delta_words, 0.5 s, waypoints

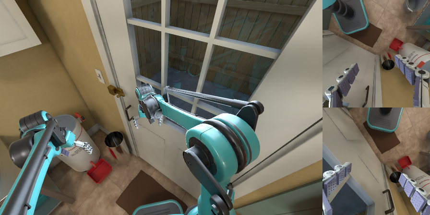R -73 647 459, 0 100 0, -99 0 -17, 116. L -385 602 276, 2 100 8, -99 3 -10, 94. Camera 1791, 0 73 68, 100 0 0

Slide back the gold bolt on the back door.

R right 11 near 108 tipaway 0 L right 9 up 13 away 140 tipaway 17 cw 14 tipright 4 close 20
